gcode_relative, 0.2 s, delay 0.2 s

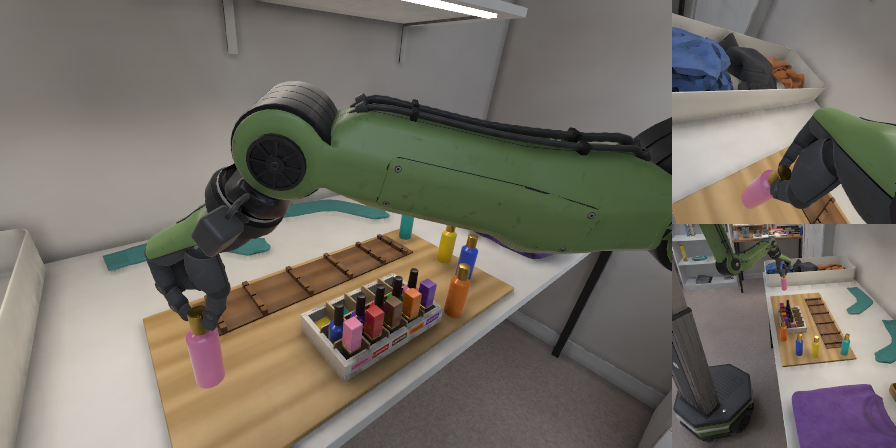R 509 -247 179, 2 -1 -100, 97 -26 3, 5, tips 15 33 124, 15 63 125, 6 45 62, -10 42 56. Base. Camera 343 -13 418, 9 -89 -45, -99 -11 3

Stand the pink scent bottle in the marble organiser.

G91 G1 X0.0 Y0.0 Z0.0 A0.0 B0.0 C0.0 S0.0
M100 (base) 0.0 0.0 -0.7
